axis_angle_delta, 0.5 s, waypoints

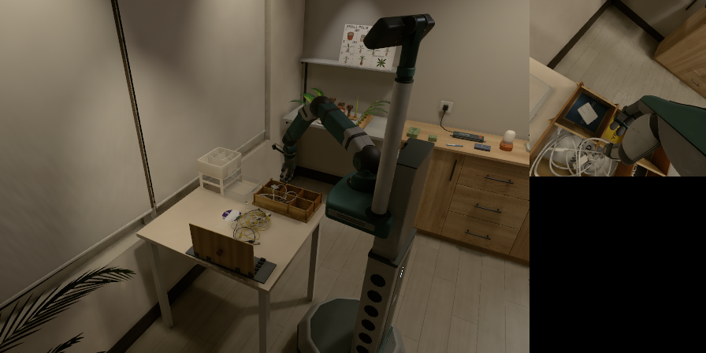R 579 -216 125, 5 61 -79, -14 -78 -61, 23, tips 15 28 124, 24 66 125, 6 66 126. Base. Camera -329 1239 1151, 50 -70 -51, -82 -58 0

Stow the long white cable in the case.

position: 0.2 1.6 -2.3; rotation: 0.01 0.04 1.00 1.1; gripper: 2.3; thumb: 0.0 -0.1 -0.1; index: 0.0 0.0 0.0; middle: 0.0 0.0 0.0
base: 0.0 0.0 0.0
